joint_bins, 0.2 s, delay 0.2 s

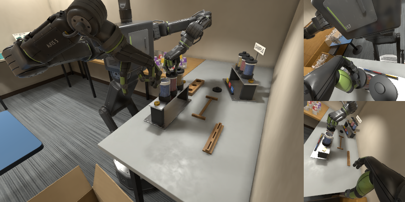R joints 119 81 -96 98 123 -84 -42, 401 -371 365, 0 -1 -100, 46 89 -1, 77, tips 15 1 124, 24 92 125, 6 93 126, -10 40 66, -21 39 59. L joints 102 33 -96 116 131 -64 -62, 290 19 263, 0 -2 -100, 71 71 -1, 14, tips 15 -29 124, 24 -56 125, 5 -59 125, -10 -44 56, -22 -42 50. Torso joints 464. Base. Camera 683 -685 573, -52 67 -53, 81 58 -6

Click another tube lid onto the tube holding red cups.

128 128 128 128 128 128 128 203 128 128 128 128 128 128 128 128 128 128 128 128 128 128 128 127 127 128 127 127 128 128 1 128 128 128 128 128 128 128 128 128 128 128 128 128 128 128 128 128 128 128
